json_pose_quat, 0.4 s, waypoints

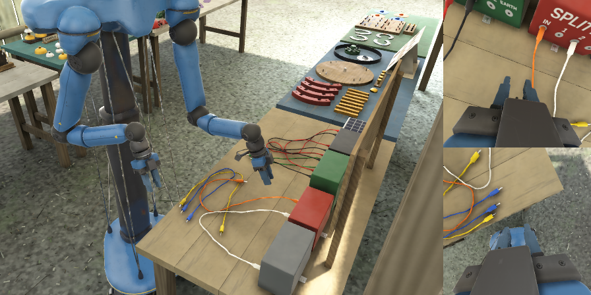R 309 -142 117, 40 0 -91, 0 -100 0, 30. L 567 242 94, 36 17 -92, 43 -90 0, 30. Base. Camera 1254 -770 1079, -57 60 -57, 71 70 4
{"right": {"position": [0.309, -0.142, 0.117], "rotation": [0.001, 0.978, 0.000, 0.206], "gripper": 0.030}, "left": {"position": [0.567, 0.242, 0.094], "rotation": [0.044, -0.955, -0.216, -0.200], "gripper": 0.030}, "base": [0.000, 0.000, 0.000]}

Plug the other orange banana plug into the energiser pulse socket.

{"left": {"position": [0.430, 0.224, 0.074], "rotation": [0.059, -0.935, -0.286, -0.200]}}
